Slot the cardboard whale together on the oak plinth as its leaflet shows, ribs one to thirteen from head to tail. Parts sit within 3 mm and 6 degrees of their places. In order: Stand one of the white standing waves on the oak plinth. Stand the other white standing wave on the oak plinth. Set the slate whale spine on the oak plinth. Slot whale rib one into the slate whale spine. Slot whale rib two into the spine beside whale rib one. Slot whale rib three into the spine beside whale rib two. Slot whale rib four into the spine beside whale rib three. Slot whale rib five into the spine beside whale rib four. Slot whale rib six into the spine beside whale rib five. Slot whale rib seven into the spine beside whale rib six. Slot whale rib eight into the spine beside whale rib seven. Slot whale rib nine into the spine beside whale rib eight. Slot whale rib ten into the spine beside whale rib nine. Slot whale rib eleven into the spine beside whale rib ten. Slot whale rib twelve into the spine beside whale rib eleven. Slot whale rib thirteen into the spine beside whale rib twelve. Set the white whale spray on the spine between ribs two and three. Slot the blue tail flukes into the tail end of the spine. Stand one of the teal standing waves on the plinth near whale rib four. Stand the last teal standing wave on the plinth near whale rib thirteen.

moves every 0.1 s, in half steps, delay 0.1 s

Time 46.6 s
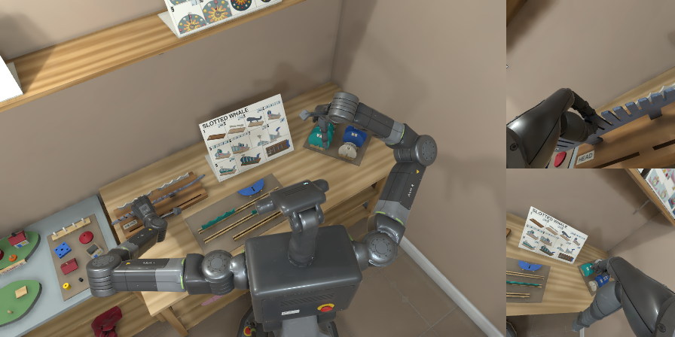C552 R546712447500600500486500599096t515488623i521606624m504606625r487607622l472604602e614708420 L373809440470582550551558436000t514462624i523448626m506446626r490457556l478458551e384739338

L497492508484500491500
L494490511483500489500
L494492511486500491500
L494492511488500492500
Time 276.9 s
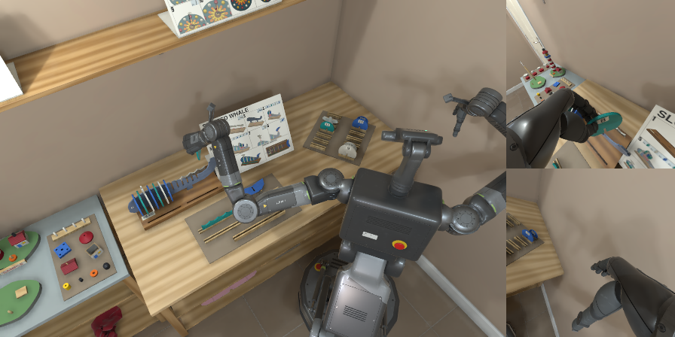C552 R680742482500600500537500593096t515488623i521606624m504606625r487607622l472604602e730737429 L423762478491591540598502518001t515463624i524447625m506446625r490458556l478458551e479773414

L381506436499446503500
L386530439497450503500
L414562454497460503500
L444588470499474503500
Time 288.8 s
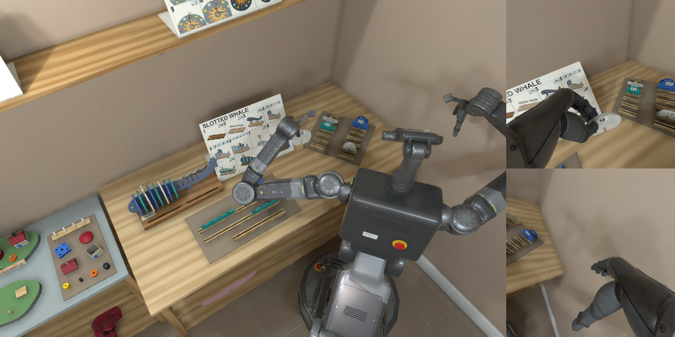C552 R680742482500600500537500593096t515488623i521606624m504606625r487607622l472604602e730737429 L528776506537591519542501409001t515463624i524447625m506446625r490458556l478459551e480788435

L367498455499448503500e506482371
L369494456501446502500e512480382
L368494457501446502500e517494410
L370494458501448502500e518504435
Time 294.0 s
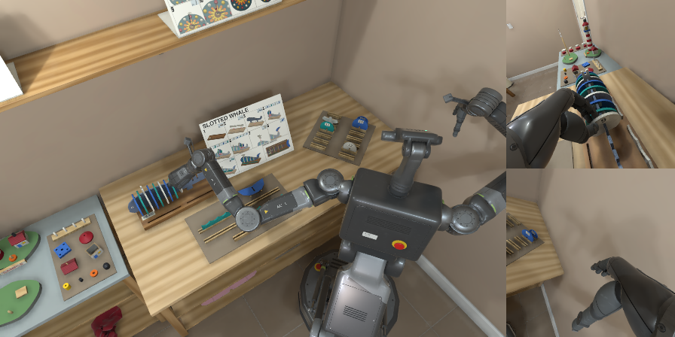C552 R680742482500600500537500593096t515488623i521606624m504606625r487607622l472604602e730737429 L403802467475592530583505555007t515465624i524443626m507443625r490457556l478459551e483785408

L522456507500506500500i500492499m500493500r500500503l501503503
L550452524500516500500i500494500r500502506l501502505
L580452540500528500500r500501503
L608460553502538499500r500503504
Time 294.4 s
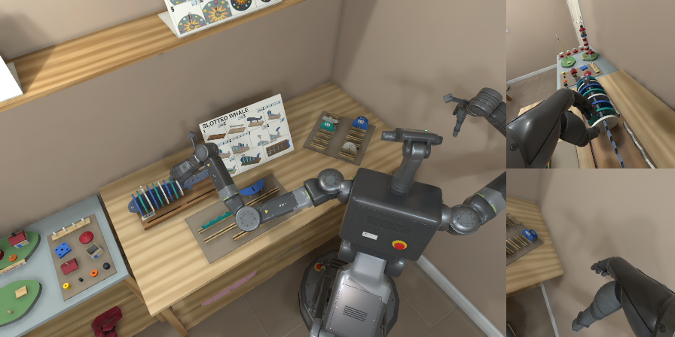C552 R680742482500600500537500593096t515488623i521606624m504606625r487607622l472604602e730737429 L412793471478592533588505547019t515470624i524436626m507437625r490459561l479461555e483784406

L621472558502542499500r500502504l500500502
L626484561502544499500
L627490563501546497500l500500502
L628496565501546497500r500499501e503518503
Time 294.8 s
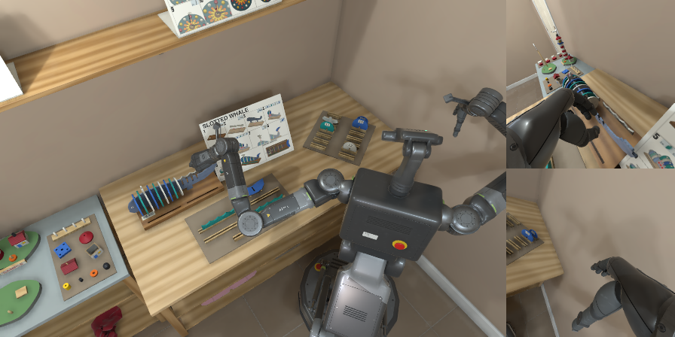C552 R680742482500600500537500593096t515488623i521606624m504606625r487607622l472604602e730737429 L436789483488591539598504519019t515470624i524436626m507437625r490461565l478461557e485786403

L625498563501546497500r500499501l501500502e501520513
L628502565501546497500
L628502565501546497500
L628502566501546497500
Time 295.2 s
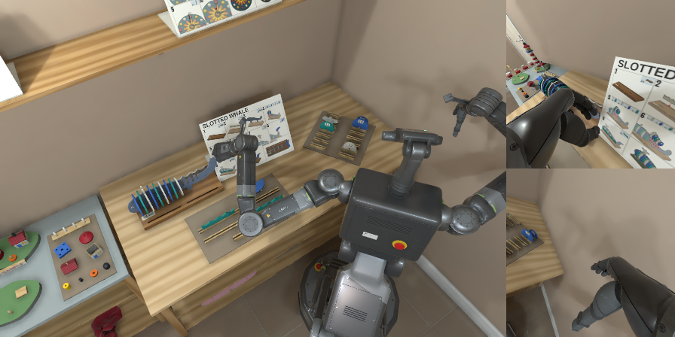C552 R680742482500600500537500593096t515488623i521606624m504606625r487607622l472604602e730737429 L461790495501591541599504489019t515470624i524436626m507437625r490460566l479461559e484789406

L626502565501546497500e488500537
L628502565501546497500e487498544
L628502565502546499500e486496553
L626500565502546499500e484488558
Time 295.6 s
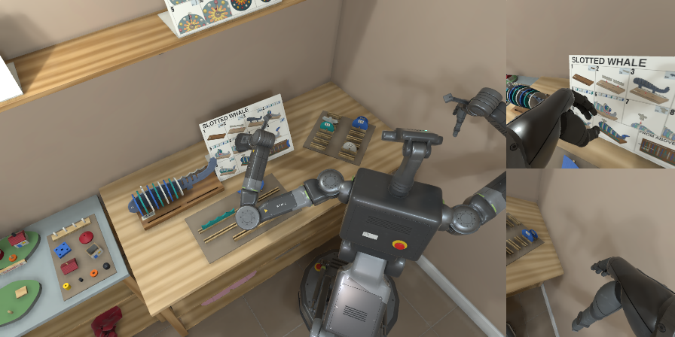C552 R680742482500600500537500593096t515488623i521606624m504606625r487607622l472604602e730737429 L483790506513591539593503463019t515470624i524436626m507437625r490460566l479461559e483788412

L626502565499546498500e482484565
L626502565499544498500e484476575
L628502565501544497500e485472579
L627502563501546497500e492468585
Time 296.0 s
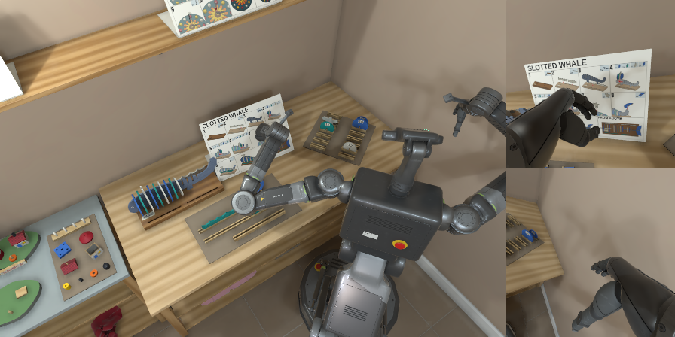C552 R680742482500600500537500593096t515488623i521606624m504606625r487607622l472604602e730737429 L511791520526591533575503434019t515470624i524436626m507437625r490460566l479461559e479783429

L628502565501546497500e496468589
L626498565501544497500
L625504563499544498500
L626502565501544497500
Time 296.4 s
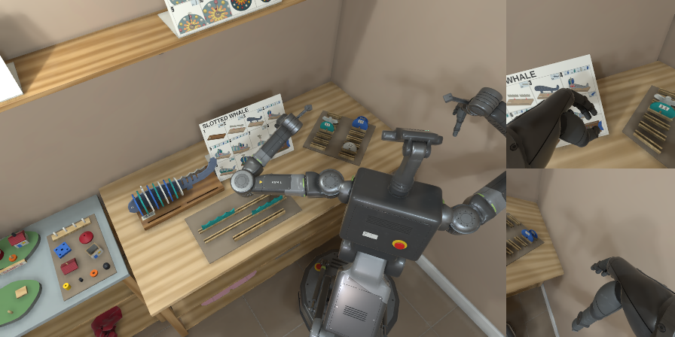C552 R680742482500600500537500593096t515488623i521606624m504606625r487607622l472604602e730737429 L536792533536591523551501414019t515470624i524436626m507437625r490460566l479461559e479775448

L628502566501546497500
L628500566501544497500
L628502565499544498500
L626502565501544497500
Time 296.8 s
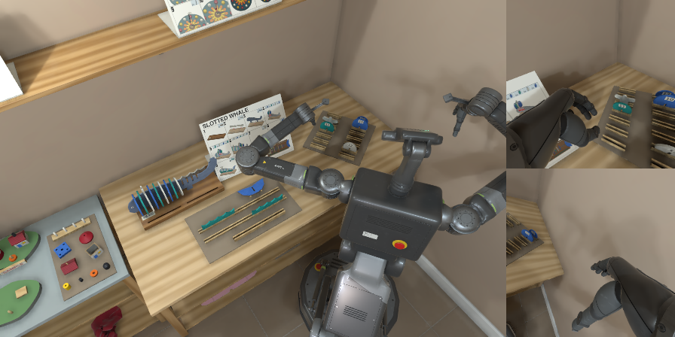C552 R680742482500600500537500593096t515488623i521606624m504606625r487607622l472604602e730737429 L562793545542590510523500403019t515470624i524436626m507437625r490460566l479461559e485766469

L626502567501546497500e561458603
L626504567501544497500e575460600
L626504565502544499500
L628510565502544499500
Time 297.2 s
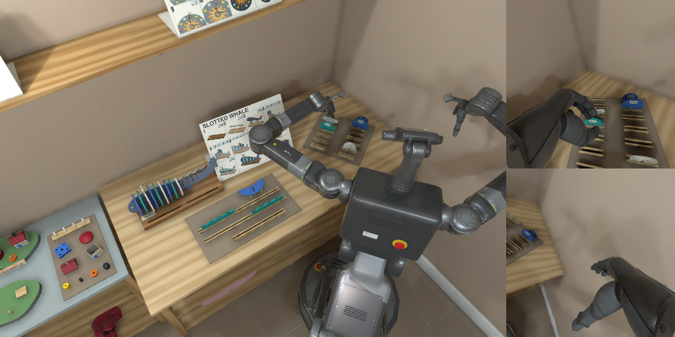C552 R680742482500600500537500593096t515488623i521606624m504606625r487607622l472604602e730737429 L587794558544590496492500400019t515470624i524436626m507437625r490460566l479461559e500758488

L628514565501544497500
L623522564501542497500
L618532562501540497500
L591552548501532497500e598526554
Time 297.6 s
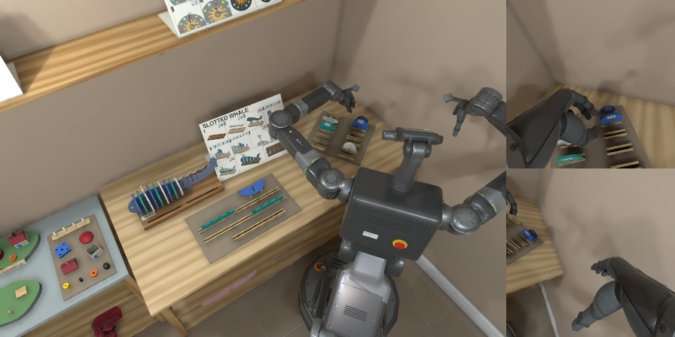C552 R680742482500600500537500593096t515488623i521606624m504606625r487607622l472604602e730737429 L611799570541589483463499407019t515470624i524436626m507437625r490460566l479461559e521759505

L559570531502520499500
L525574516502508499500
L506568504
L496548501
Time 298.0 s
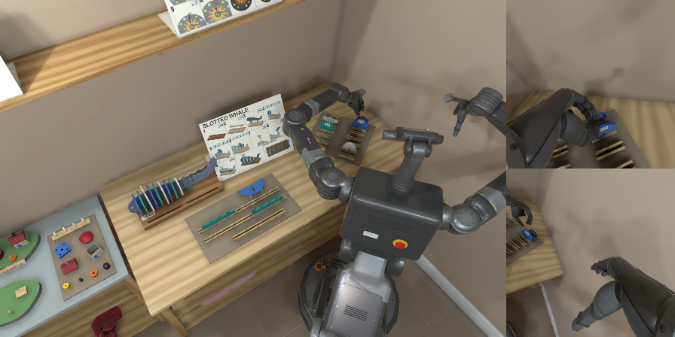C552 R680742482500600500537500593096t515488623i521606624m504606625r487607622l472604602e730737429 L619811574540589479454499411019t515470624i524436626m507437625r490460566l479461559e530763509

L497532499
L499514498
hold
L499498498
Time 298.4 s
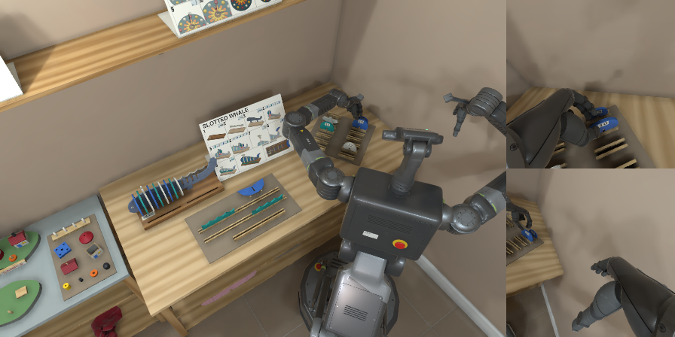C552 R680742482500600500537500593096t515488623i521606624m504606625r487607622l472604602e730737429 L619817574540589479454500411019t515470624i524436626m507437625r490460566l479461559e530767510

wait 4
L499498496
L498498494
hold
hold
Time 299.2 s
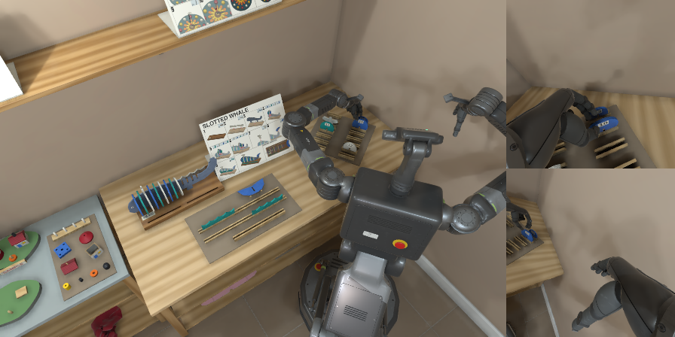C552 R680742482500600500537500593096t515488623i521606624m504606625r487607622l472604602e730737429 L619817573540589479454500411019t515470624i524436626m507437625r490460566l479461559e530767509

hold
L500512500t500496500i500507499m500505500
L500528500
L499532498t500496500i500506500m500505500
L501522497501500497500t500496500i500505500m500506500
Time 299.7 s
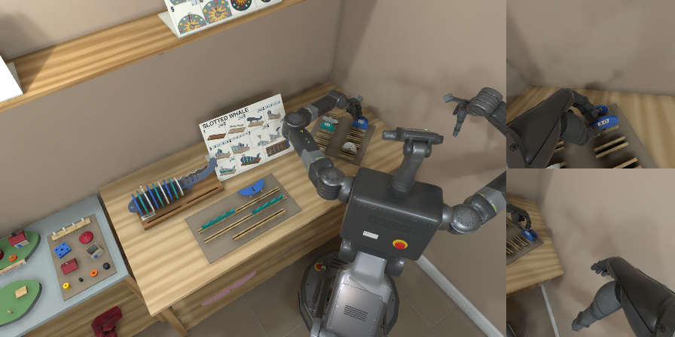C552 R680742482500600500537500593096t515488623i521606624m504606625r487607622l472604602e730737429 L619821574540589479454500411011t515467624i524442625m507441625r490460566l479461559e530770509

Lt500496500i500505500m500505500
Lt500496500i500506500m500506500
L499498498t500499500m500503500
L499498498t500495498i499502499m499503498
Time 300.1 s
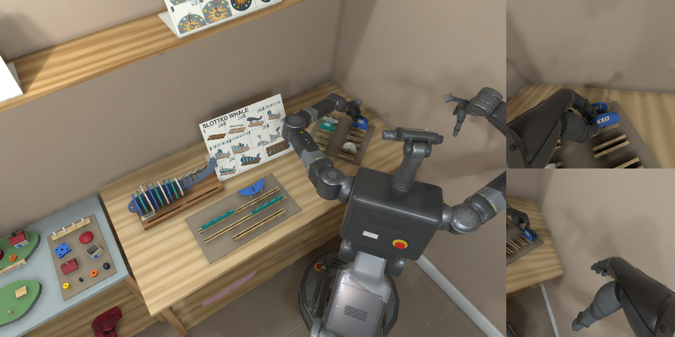C552 R680742482500600500537500593096t515488623i521606624m504606625r487607622l472604602e730737429 L619823574541589480454501411004t515465625i525446626m507446626r490460566l479461559e530770509

Lt501489496i498503498m499504497r500500497l500500498
Lt502484494i498504497m499505496
Lt502486495i498505497r500500497l501500497
Li499507497m500507497r500500497l501499497
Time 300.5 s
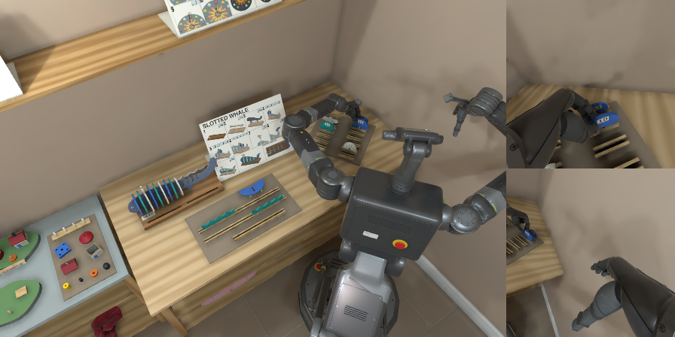C552 R680742482500600500537500593096t515488623i521606624m504606625r487607622l472604602e730737429 L619823574541589480454500411002t515463624i524446625m506446625r490460563l479461557e530771509

L501486497
L499472496t501488496r500500497l500500498
L489446494500498500500i498507498r500500497l500500498e488468496
L473426485500492500500
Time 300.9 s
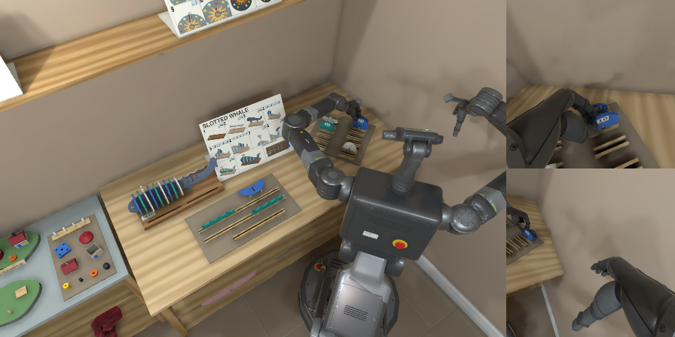C552 R680742482500600500537500593096t515488623i521606624m504606625r487607622l472604602e730737429 L619820573541589480455501411001t515463624i524447625m507446625r490460560l479460554e529768509

L438418468500478500500t501487496r500499497l500499498
L405426449500466500500
L381440436500460500500
L374450433500456500500r500499499l500499499
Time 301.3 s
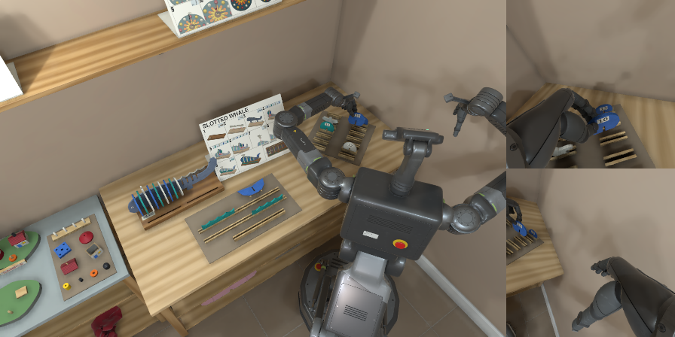C552 R680742482500600500537500593096t515488623i521606624m504606625r487607622l472604602e730737429 L605806567544589487470501405001t515463624i524447625m507447625r490459557l478459552e511760499

L372462434498456501500
L374468433498454501500
L374474433499454503500r499499499
L373474431501454502500
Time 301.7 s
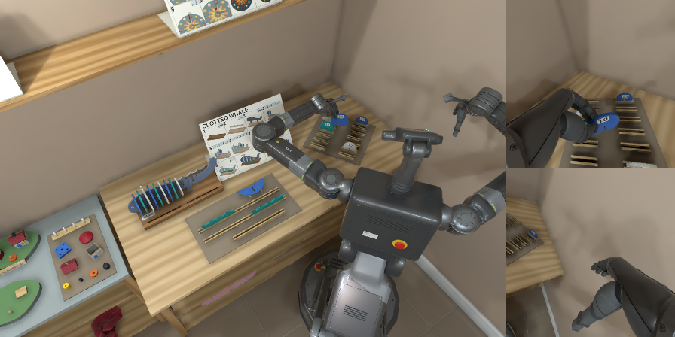C552 R680742482500600500537500593096t515488623i521606624m504606625r487607622l472604602e730737429 L580798555546589501500501400001t515463624i524447625m507447625r490458557l478459551e492762480

L371476432501456502500
L371476432500456500500
L371478432498454501500e460544391
L373478431498454501500e472550395
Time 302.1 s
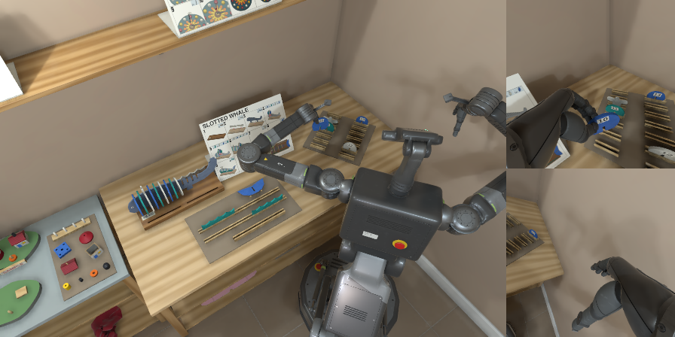C552 R680742482500600500537500593096t515488623i521606624m504606625r487607622l472604602e730737429 L558795544544589514527502404001t515463624i524447625m507447625r490458556l478459551e483768463

L371478432499454503500
L374476433499454503500
L374478433499454503500
L374478433498454501500e500544412
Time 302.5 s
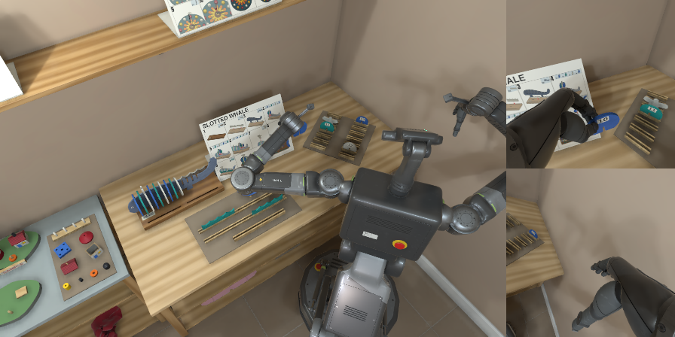C552 R680742482500600500537500593096t515488623i521606624m504606625r487607622l472604602e730737429 L532790531537589528556502417001t515463624i524447625m507447625r490458556l478459551e478777443

L372478434498454501500e507542422
L374478433498454501500
L372478434497454503500
L372476434497454503500e511516440
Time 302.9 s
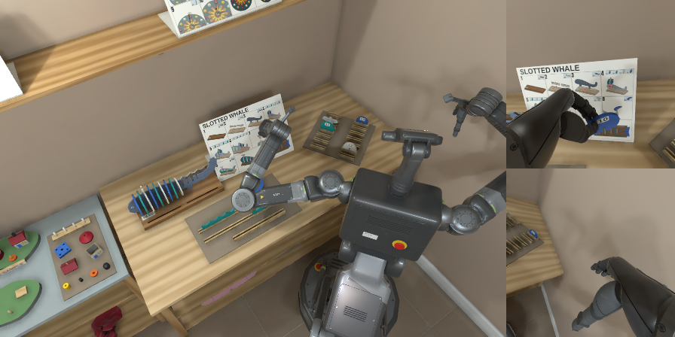C552 R680742482500600500537500593096t515488623i521606624m504606625r487607622l472604602e730737429 L507786519527588538579502439001t515463624i524447625m507447625r490458556l478459551e479785426

L372476435499454503500e512516453
L374476435498454501500
L374480435498454501500
L375474437499452503500
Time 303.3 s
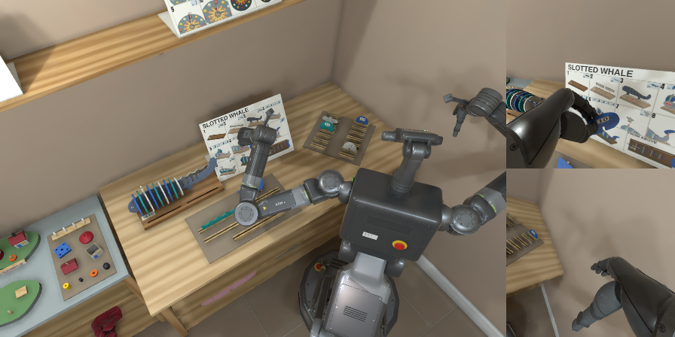C552 R680742482500600500537500593096t515488623i521606624m504606625r487607622l472604602e730737429 L481783506514589544594502466001t515463624i524447625m507447625r490458556l478459551e481788416

L372476435499452503500e505492474
L375476437499452503500
L373478437499454503500
L373480437499454503500
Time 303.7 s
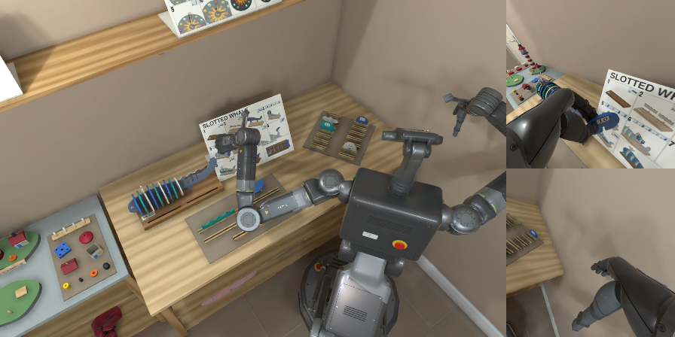C552 R680742482500600500537500593096t515488623i521606624m504606625r487607622l472604602e730737428 L452778492497589546600503501001t515463624i524447625m507447625r490458556l478459551e483786409

L376482438499454503500
L376486440499452503500
L375494441499452503500
L377504442499454503500
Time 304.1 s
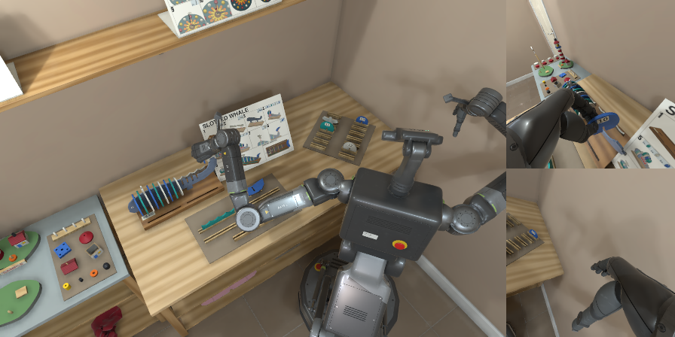C552 R680742482500600500537500593096t515488623i521606624m504606625r487607622l472604602e730737428 L426775479483589542595503532001t515463624i524447625m507447625r490458556l478459551e482781409

L400532453499462503500
L430556469499472503500
L466568485
L490564495
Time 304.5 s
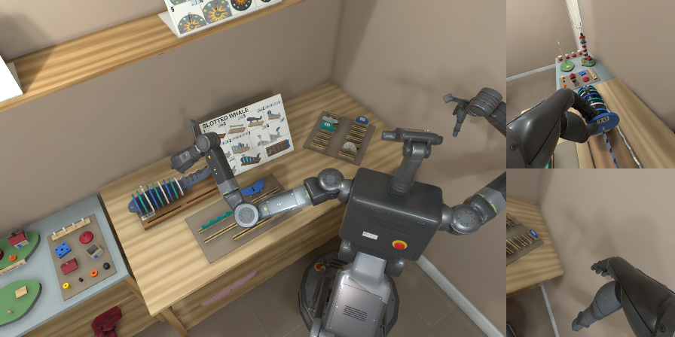C552 R680742482500600500537500593096t515488623i521606624m504606625r487607622l472604602e730737428 L408783470473589536585504553001t515463624i524447625m507446625r490458556l478459551e482781409

L500550500
L503532503500500500500
L503514503
L503504501
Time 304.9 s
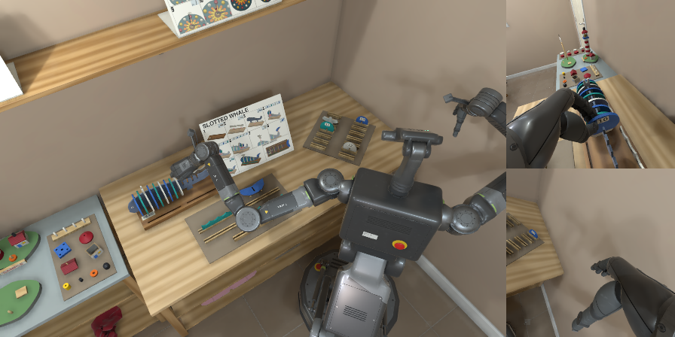C552 R680742482500600500537500593096t515488623i521606624m504606625r487607622l472604602e730737428 L407792470473589536584504554001t515463624i524447625m507447625r490458556l478459551e483785408

hold
hold
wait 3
L506496504
hold
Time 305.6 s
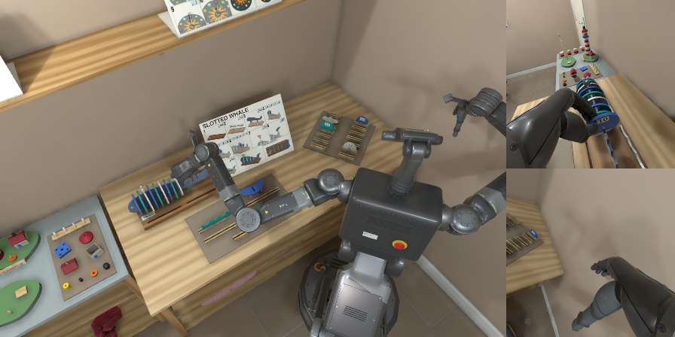C552 R680742482500600500537500593096t515488623i521606624m504606625r487607622l472604602e730737428 L407793470473589536584504554001t515463624i524447625m507447625r490458556l478459551e483785407

hold
hold
L501502502501498502500e501510504
L501508502
L501518502
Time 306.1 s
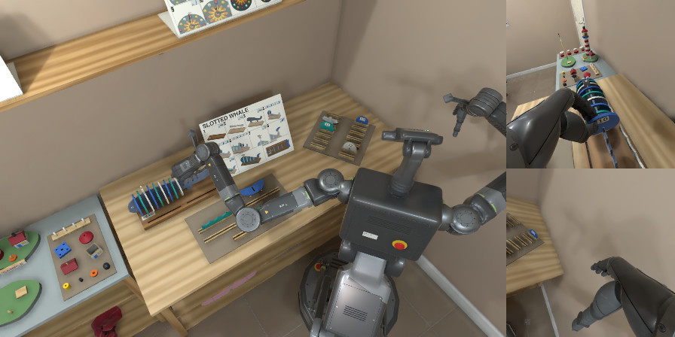C552 R680742482500600500537500593096t515488623i521606624m504606625r487607622l472604602e730737429 L407793470472589536584504554001t515463624i524447625m507447625r490458556l478459551e483786408

L503526501
L502538499
L503544501
L502550499
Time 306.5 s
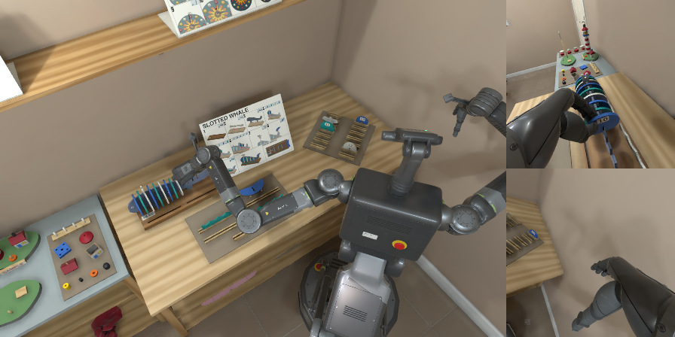C552 R680742482500600500537500593096t515488623i521606624m504606625r487607622l472604602e730737429 L407800470472589536584504554001t515463624i524447625m507447625r490458556l478459551e484789407

L504548500
L504536500
L503522501501500502500
hold
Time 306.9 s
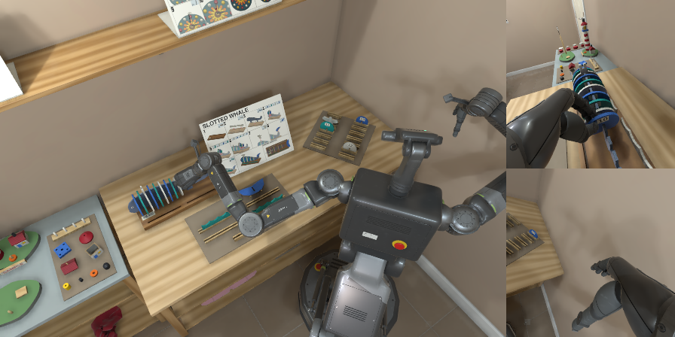C552 R680742482500600500537500593096t515488623i521606624m504606625r487607622l472604602e730737429 L407808470472589536584504554001t515463624i524447625m507447625r490458556l478459551e486792405

L503502501
hold
hold
hold
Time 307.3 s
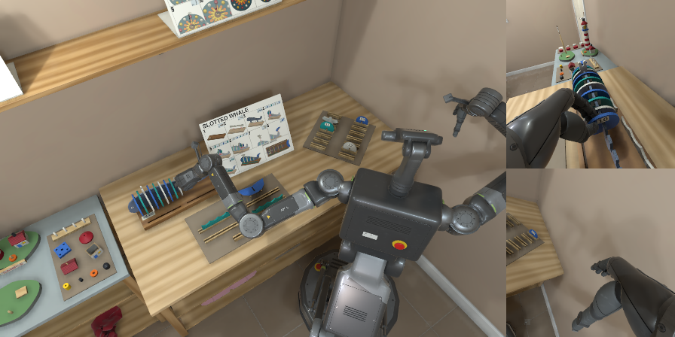C552 R680742482500600500537500593096t515488623i521606624m504606625r487607622l472604602e730737429 L407810470471589537584505554001t515463624i524447625m507446625r490458556l478459551e486793405

L503494501t500494498i499503499m499503499
L503490503t499500500i500501500m500501500
L506482504t500501500i500499500m500499500
L508476503t500501500i500498500m500498500
L509466501t500502500i500498500m500497500
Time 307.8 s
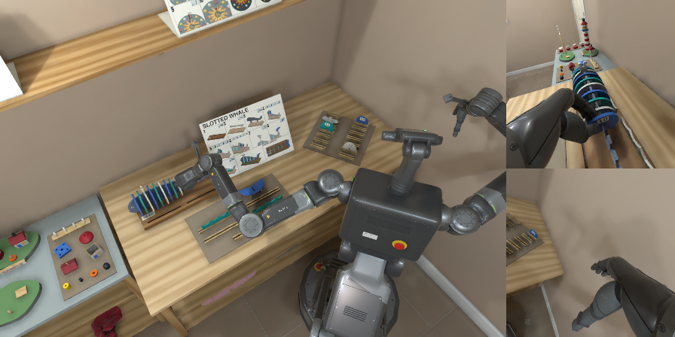C552 R680742482500600500537500593096t515488623i521606624m504606625r487607622l472604602e730737429 L407808470471589537584504554005t515465624i524445626m507445626r490458556l478459551e486792405

L510458498t500503500i500498500m500497500
L511456500t500506500i500491499m500492499r500500503l500501502
L517456504497504499500t500504500i500492499r500501504l501502505
L541454523492518497500i500495500r501503504l500501504
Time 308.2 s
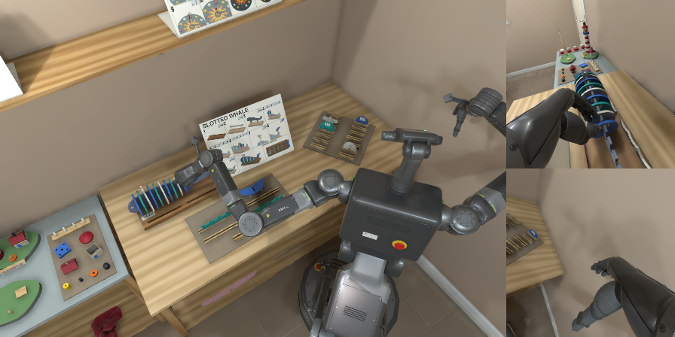C552 R680742482500600500537500593096t515488623i521606624m504606625r487607622l472604602e730737429 L409801470471589537584505555011t515467624i524441626m507441626r490458557l478459552e485790405

L570454542487530494500r500501505
L597466557484540491500l500500502
L611484565479546491500r500499503
L618500566477550492500r500500502
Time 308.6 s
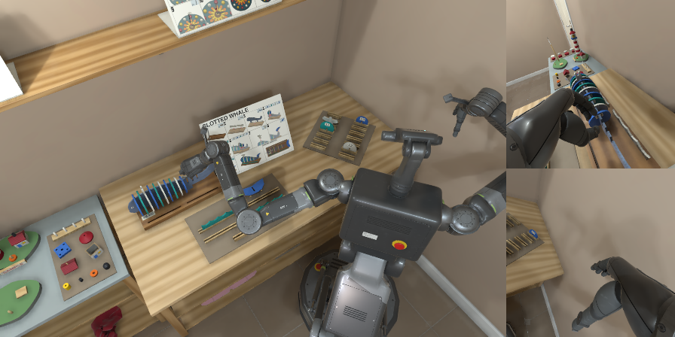C552 R680742482500600500537500593096t515488623i521606624m504606625r487607622l472604602e730737429 L424793478483593533594505535019t515470624i524436626m507436625r490459563l478460556e483785406

L618510568476552494500r500500502l501500502e493496516
L619514570477552496500r500500502
L616516569478550498500
L613516566478548498500l500501501
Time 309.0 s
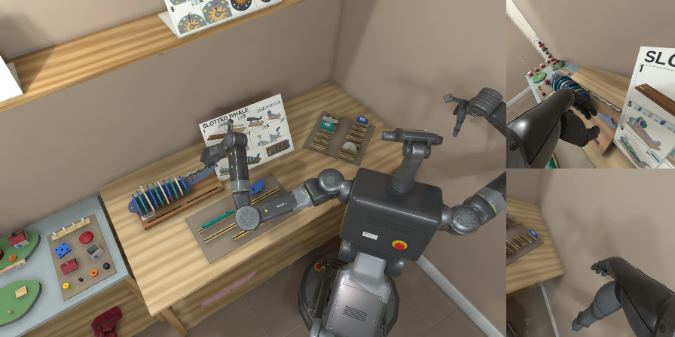C552 R680742482500600500537500593096t515488623i521606624m504606625r487607622l472604602e730737429 L447796491495597522600505500019t515470624i524436626m507436625r490459565l479460558e482783410

L604516559480544499500
L582512546485534501500e490492536
L555506530490522502500
L530502516
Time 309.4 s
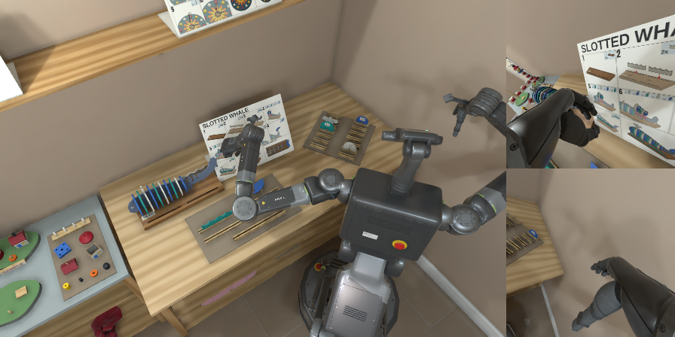C552 R680742482500600500537500593096t515488623i521606624m504606625r487607622l472604602e730737429 L465799501499599510596504473019t515470624i524436626m507436625r490459566l478461559e480781417

L511498506497504499500
hold
hold
L502498499
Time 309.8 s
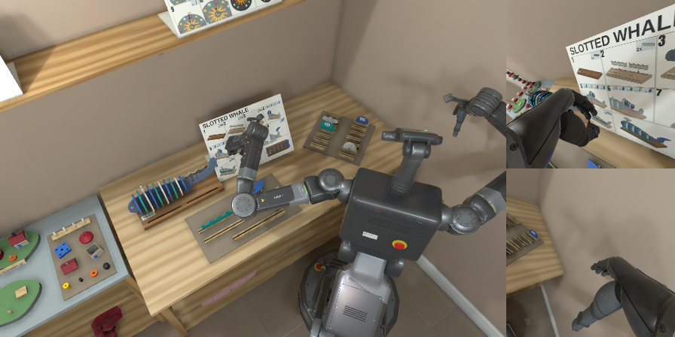C552 R680742482500600500537500593096t515488623i521606624m504606625r487607622l472604602e730737429 L468799502500600508595503470019t515470624i524436626m507436625r490459566l478461559e479780418

hold
hold
L502498499
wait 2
R502492499e499494498 L502494499e498476490
R501478497e496480495 L501478497503500501500e495426476
R500458496e493464494 L501460497e492382469
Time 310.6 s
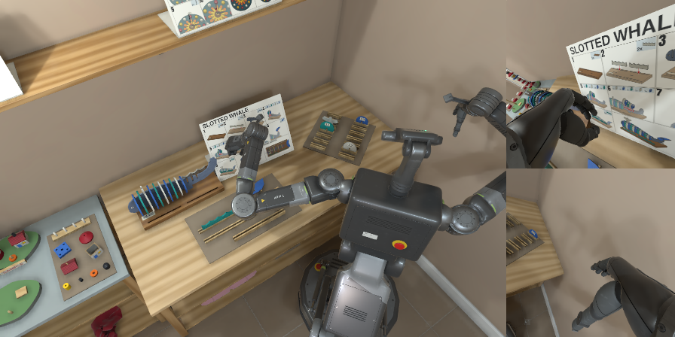C552 R680741482500600500537500593096t515488623i521606624m504606625r487607622l472604602e729736429 L467799502499600509595503470019t515470624i524436626m507436625r490459566l478461559e479775416

R500446496e492454495 L501444497e494360472
R503446497e490456497 L501444497e496366484
R503452501e491460499 L503448501e498374490
R504460505e494462496 L503456503e500380494
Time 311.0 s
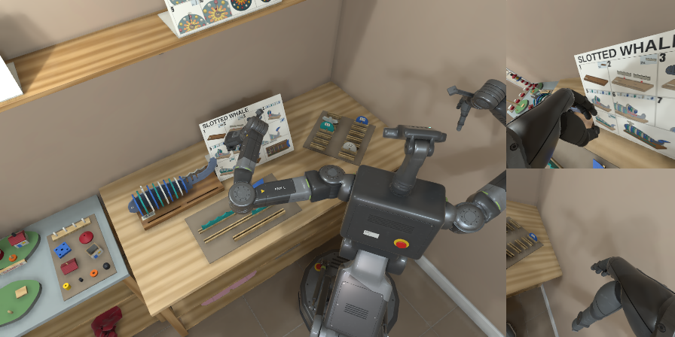C552 R680731481500600500537500593096t515488623i521606624m504606625r487607622l472604602e728727428 L467789502499600510595504470019t515470624i524436626m507436625r490459566l478461559e478748412

R505476507e500472494 L503472503498500501500e504392499
R507494506 Le506428504
hold
L503498503
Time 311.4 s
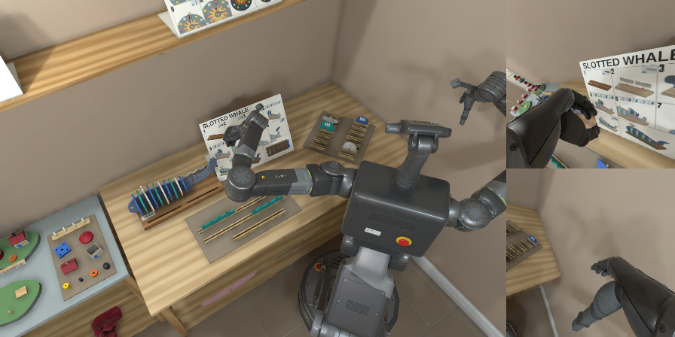C552 R680727482500600500537500593096t515488623i521606624m504606625r487607622l472604602e728723427 L467784502499600509595504471019t515470624i524436626m507436625r490459566l478461559e479733412

hold
hold
L521500509496508501500
L543504522493516503500
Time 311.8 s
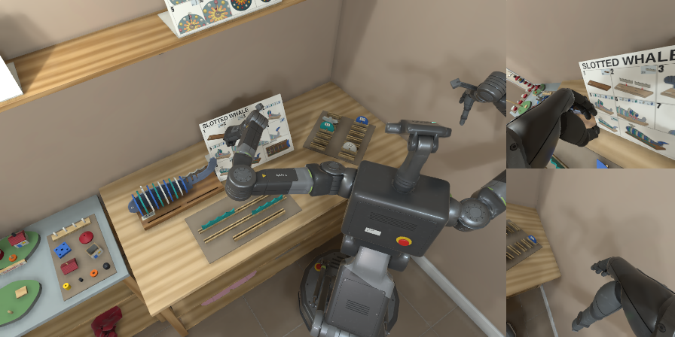C552 R680727482500600500537500593096t515488623i521606624m504606625r487607622l472604602e728723427 L468784502499600509595504470019t515470624i524436626m507436625r490459566l478461559e479734413

L576512542487530505500
L601518557483540506500
L621522569480550510500
L629522575479554512500
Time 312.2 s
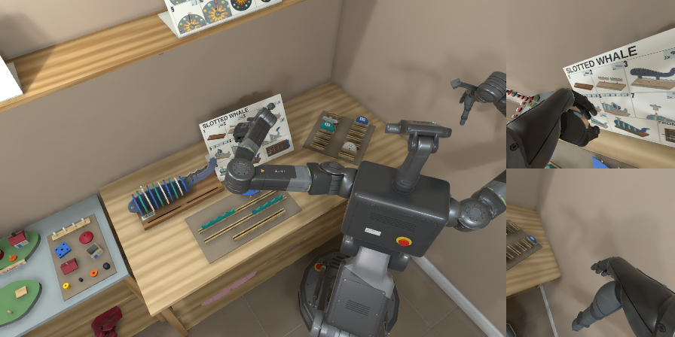C552 R680727482500600500537500593096t515488623i521606624m504606625r487607622l472604602e728723427 L483787511496600500586503450019t515470624i524436626m507436625r490459566l478461559e477735427

L633524573480554514500
L635524572481554518500
L634524571484554519500
L634524569486554518500
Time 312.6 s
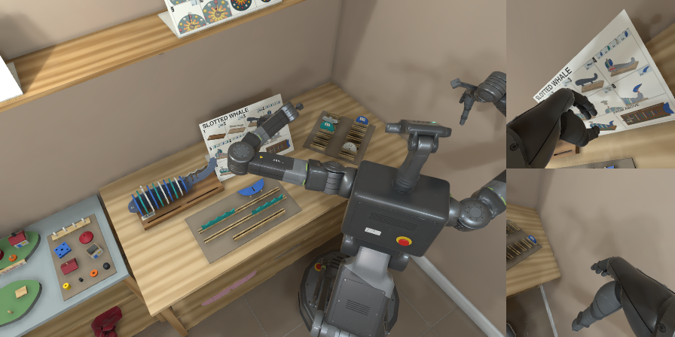C552 R680727482500600500537500593096t515488623i521606624m504606625r487607622l472604602e728723427 L508792525483598490562502421019t515470624i524436626m507436625r490459566l478461559e480746454

L635524568488554520500
L635524568489554521500e573578622
L635524566492554524500e586566613
L633524567495554526500e592554600
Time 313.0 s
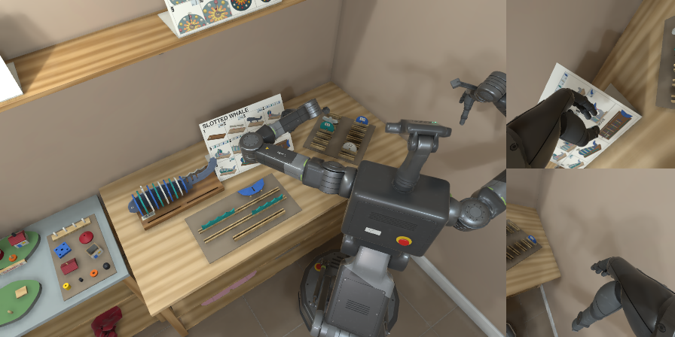C552 R680727482500600500537500593096t515488623i521606624m504606625r487607622l472604602e728723427 L534797538466594490529501404019t515470624i524436626m507436625r490459566l478461559e494761479

L634526564497554525500e596546587
L631526563500554523500e595536575
L631526563502554523500e593528563
L629528562504554522500
